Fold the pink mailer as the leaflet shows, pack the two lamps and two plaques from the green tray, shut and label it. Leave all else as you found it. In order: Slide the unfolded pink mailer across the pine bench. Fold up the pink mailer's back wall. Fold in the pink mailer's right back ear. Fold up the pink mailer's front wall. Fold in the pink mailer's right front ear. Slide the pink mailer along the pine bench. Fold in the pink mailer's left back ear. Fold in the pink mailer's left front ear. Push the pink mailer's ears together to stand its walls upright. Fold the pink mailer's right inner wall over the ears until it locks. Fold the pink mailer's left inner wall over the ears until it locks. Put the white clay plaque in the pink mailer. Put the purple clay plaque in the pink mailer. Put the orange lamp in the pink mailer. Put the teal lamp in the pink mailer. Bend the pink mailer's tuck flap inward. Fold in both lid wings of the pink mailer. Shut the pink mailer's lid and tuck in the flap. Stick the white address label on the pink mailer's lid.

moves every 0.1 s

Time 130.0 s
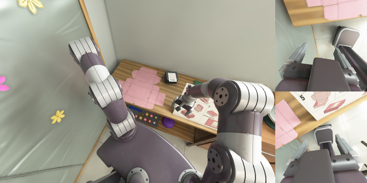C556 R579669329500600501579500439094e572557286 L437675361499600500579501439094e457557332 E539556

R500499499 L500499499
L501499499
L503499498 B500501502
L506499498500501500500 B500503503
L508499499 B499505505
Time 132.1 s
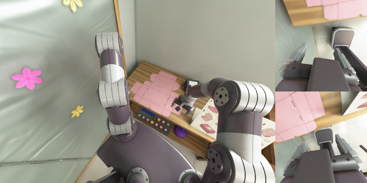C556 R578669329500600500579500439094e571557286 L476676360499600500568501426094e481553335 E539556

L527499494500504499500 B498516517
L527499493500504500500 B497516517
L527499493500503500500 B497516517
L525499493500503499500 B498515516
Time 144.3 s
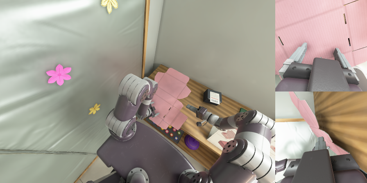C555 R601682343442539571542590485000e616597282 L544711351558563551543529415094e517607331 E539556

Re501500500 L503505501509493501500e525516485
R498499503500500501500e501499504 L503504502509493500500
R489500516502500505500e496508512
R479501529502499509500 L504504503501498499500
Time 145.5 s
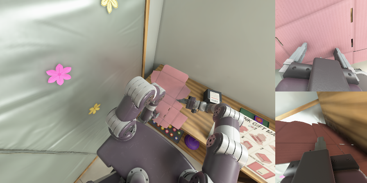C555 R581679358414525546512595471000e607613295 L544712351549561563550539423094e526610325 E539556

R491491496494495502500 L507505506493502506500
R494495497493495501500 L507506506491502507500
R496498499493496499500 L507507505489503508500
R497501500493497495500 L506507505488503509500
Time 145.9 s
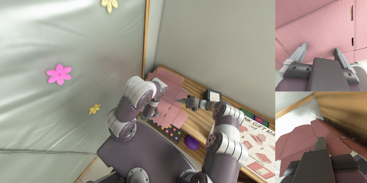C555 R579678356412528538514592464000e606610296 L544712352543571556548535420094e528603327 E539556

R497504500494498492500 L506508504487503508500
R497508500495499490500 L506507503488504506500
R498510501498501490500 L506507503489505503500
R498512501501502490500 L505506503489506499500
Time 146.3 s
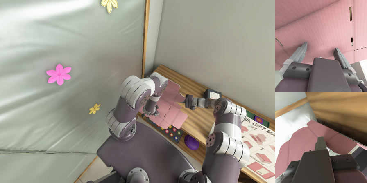C555 R578681357418544537528587459000e603605297 L544712352537583543542526413094e527596330 E539556

R499516500503503490500 L504506502490506494500
R499519501505502492500 L504506502490507491500
R499521501505502493500 L503505502491506488500
R499522500505502494500 L502504502492505485500
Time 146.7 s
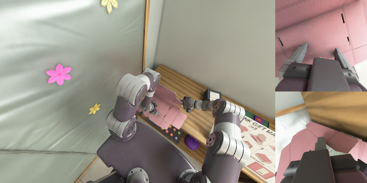C555 R579689357425550543537586464000e602604298 L544712352550581531539511409094e519596336 E539556

R498523498505502494500 L502504502494504484500
R496522496505501494500 L501504501495503485500
R493516491505500493500 L501505501497501490500
R491511488506498493500
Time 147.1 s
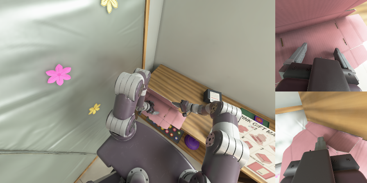C556 R577697355430553548545585471000e601607298 L544712351565571526538500407094e509602343 E539556

R491510486507498493500
R491512487506498494500 L502505501499501501500
R492514488503499495500
R493514490501500497500
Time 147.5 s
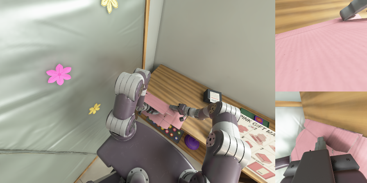C555 R573701351433554552551583479000e600607298 L544712352565571526538500407094e509602343 E539556

R495511492
R498507495498500500500
R503496504495500503500
R510486514492501506500
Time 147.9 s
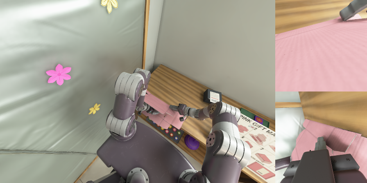C555 R574700352432554550548584476000e600607297 L544712352565571526538500407094e509602343 E539556

R517485522490504507500
R521492526490507505500
R523504527495507500500
R523514525501505495500
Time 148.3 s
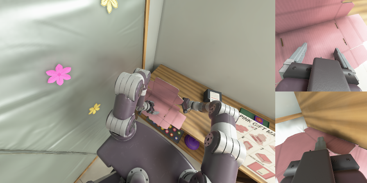C555 R583699363434556550543583463000e601610298 L544712352565572526537500407094e509602343 E539556

R525520512503504491500 L501505500
R528521497502505490500
R530520485501504491500
R527517481500503492500
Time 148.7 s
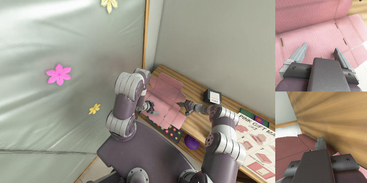C555 R595708361444562555551578463000e605616296 L544712352565571526537500407094e509602343 E539556

R517509487500502495500
hold
hold
R499500500
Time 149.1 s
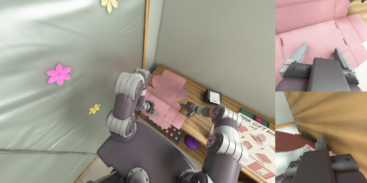C555 R598709359447564556552576462000e607616294 L544712352565571526537500407094e509602343 E539556

R498499498
R491492487502499501500
R483485477503498502500
R478484477502499499500
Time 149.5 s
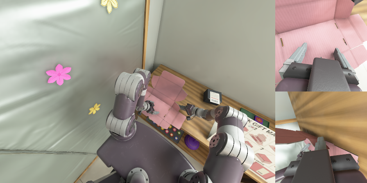C555 R593705352446562557552578465000e607610293 L544712352565571526537500407094e509602343 E539556

R474486484500501494500
R470489493498502492500
R468492501498502491500
R471497508498502491500
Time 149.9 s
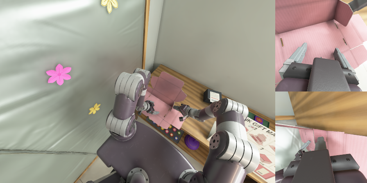C555 R581701350456569558561570462000e598597296 L544712352565571526537500407094e509602343 E539556

R475503513498502491500
R481509517498502492500
R486511520500502493500
R492512522501501495500
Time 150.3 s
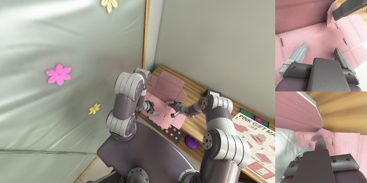C555 R573705357466574558567562459000e586597300 L544712352565571526537500407094e509602343 E539556

R496511521501501497500
R499507514
R501501502
R504491483500500502500
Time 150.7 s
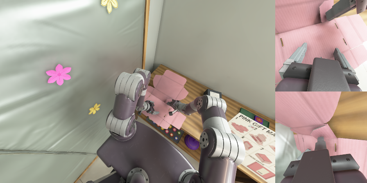C556 R573707361468574559568561459000e584600302 L544712352565571526537500407094e509602343 E539556

R509483469500499504500
R519483470
R528490476 L501504500
R528498478501500500500 L501498500
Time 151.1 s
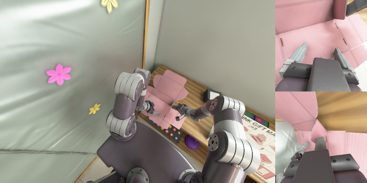C556 R582701349465573559566564460000e592593297 L544712352565571526537500407094e509602343 E539556

R521502475503501499500 L501491500499499501500
R502499468505502498500 L501491501498493502500
R485495461506502497500 L500495501497486504500
R475494459506502497500 L499498501496483505500
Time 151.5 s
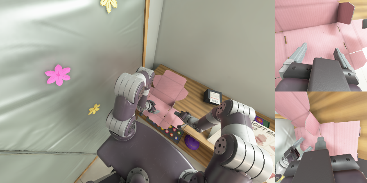C556 R581700334469569565567564463000e597592291 L544709352558575532550498413094e512597340 E539556

R472495461505502497500 L500499501496483505500
R468498465 L501500503496483505500
R464502468 L500501503496483505500
R461505471499499500500 L500500503496483505500
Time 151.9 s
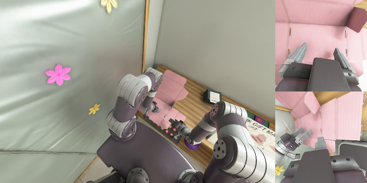C556 R569700320472568568568564464000e590593290 L544710353545581539568497427094e521594334 E539556

R459507474498499501500 L501499504495484506500
R458512482498499501500 L501500505492491509500
R457518489498499500500 L501500507488497512500
R457521495 L501500509486500513500
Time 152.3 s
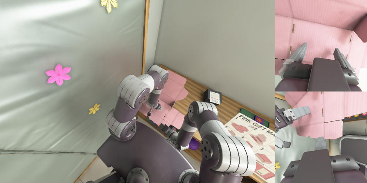C556 R549707312471570565568563463000e571600294 L545710357526591531579499439094e526589333 E539556

R461521498499500500500 L501500510486500513500
R475513499 L501500509486500513500
R491503499500500500500 L502500508486500512500
L502500509486500512500
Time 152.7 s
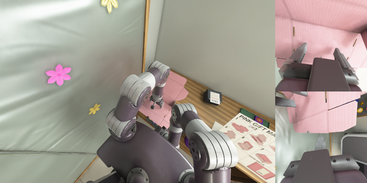C556 R540711312471571565568563462000e555605295 L546710361509599510579500439094e528586337 E539556

L501500508487500512500
L500499504492500507500
R500500499 L499499500497500502500
L499499499
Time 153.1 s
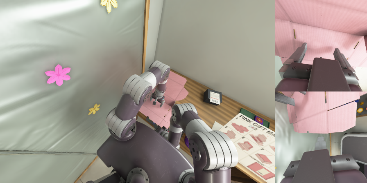C556 R540711311471571565568563462000e555605294 L546711363500600500579500439094e529589340 E539556

hold
R499502501 L500500499
R493516508501501498500 L499503499e504501503
R486528517501502496500 L498505499
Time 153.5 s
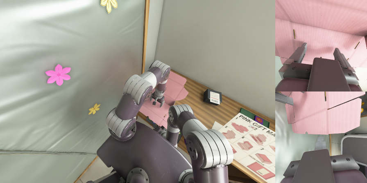C556 R538716314473571565569562462000e552608295 L545712363500600500579500439094e529589341 E539556

R483525527502503493500 L498507499
R484515531503503492500 L499507499
R490506520502502494500 L500507499
R497499507 L500507499
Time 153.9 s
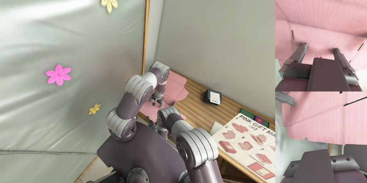C556 R533722325481570568573557462000e541614294 L545715363500600500579500439094e531592342 E539556

R500489502
R500480503
R500476505
R502476507
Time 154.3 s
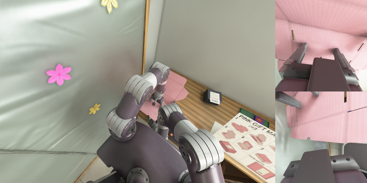C556 R533715326482571568573556461000e541607294 L545714364500600501579500439094e530592343 E539556

R504476509
R506477510
R508478513
R510480515
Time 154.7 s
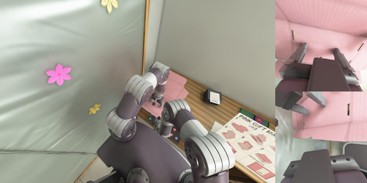C556 R536706330482571568573556461000e545597295 L545714364500600500579500439094e530592343 E539556

R512482517
R512485517
R512488517
R512493516
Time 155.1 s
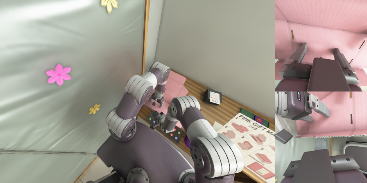C556 R540701336481571568573556461000e551591296 L546715364500600501579500439094e530592343 E539556

R512497515
R512500515
R512503515
R512505514
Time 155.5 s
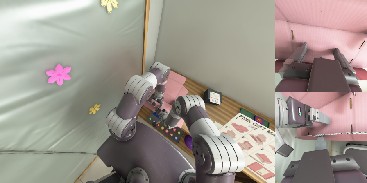C556 R545702343481571568573556462000e556592297 L546715364500600501579500439094e530592343 E539556

R511508512
R510509511
R506506506500501500500
R502500499
